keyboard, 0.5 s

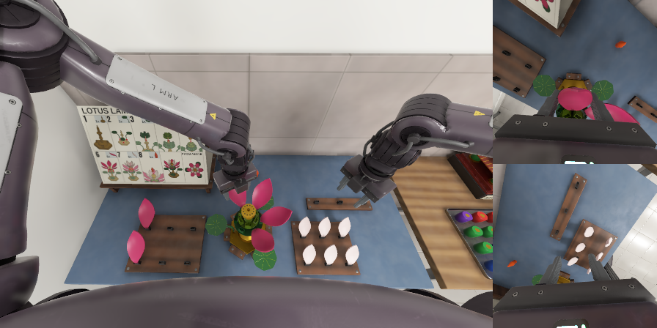R 299 511 255, 0 100 0, 51 0 -86, 52. L -32 551 287, -1 100 3, 88 0 47, 58. Base. Head 0 54. Camera 740, 0 81 58, 100 0 0

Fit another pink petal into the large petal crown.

L> f17 x10
